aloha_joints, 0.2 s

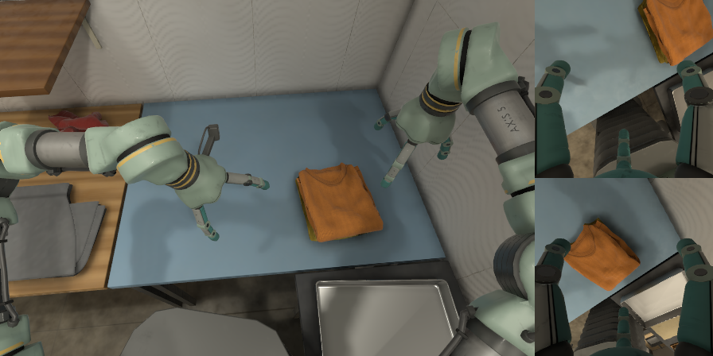R joints 126 35 -117 60 -107 120 -55, 587 -340 251, 7 -3 -100, -83 -56 -4, 142, tips 0 -82 147, 71 41 147, -72 41 147. L joints 114 26 -84 111 -106 96 -12, 448 12 220, 24 -28 -93, 28 -90 34, 142, tips 0 82 147, 71 -41 146, -71 -41 147. Torso joints 204. Base. Camera 199 -110 729, 51 8 -86, 14 -99 0
[1.996, 0.460, -1.462, 1.940, -1.847, 1.677, -0.218, 1.00, 0.000, 0.082, 0.147, 0.071, -0.041, 0.146, -0.071, -0.041, 0.147, 2.204, 0.606, -2.043, 1.048, -1.867, 2.100, -0.953, 1.00, 0.000, -0.082, 0.147, 0.071, 0.041, 0.147, -0.072, 0.041, 0.147, 0.204, 0.000, 0.000, 0.000]

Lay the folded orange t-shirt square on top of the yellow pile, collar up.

done
